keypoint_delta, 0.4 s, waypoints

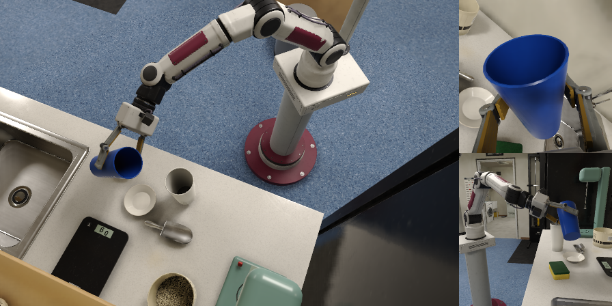R -322 842 308, -43 37 -82, -64 -77 -1, 79. Camera 1064, 0 92 38, 100 0 0

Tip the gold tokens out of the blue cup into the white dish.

R422570486467488505500487505
